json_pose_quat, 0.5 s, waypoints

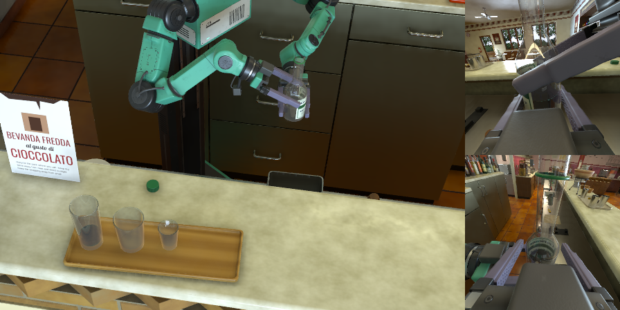R 515 -111 107, 75 51 -43, 57 -82 0, 80. L 523 -127 49, 65 -75 -14, -75 -66 0, 63. Camera 1348 -1289 1328, -47 51 -72, 73 69 2
{"right": {"position": [0.515, -0.111, 0.107], "rotation": [0.159, -0.806, -0.250, -0.512], "gripper": 0.080}, "left": {"position": [0.523, -0.127, 0.049], "rotation": [0.271, 0.688, -0.313, 0.596], "gripper": 0.063}}

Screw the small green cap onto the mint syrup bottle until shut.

{"right": {"position": [0.471, -0.173, 0.140], "rotation": [0.107, -0.870, -0.331, -0.349], "gripper": 0.062}, "left": {"position": [0.522, -0.128, 0.051], "gripper": 0.053}}
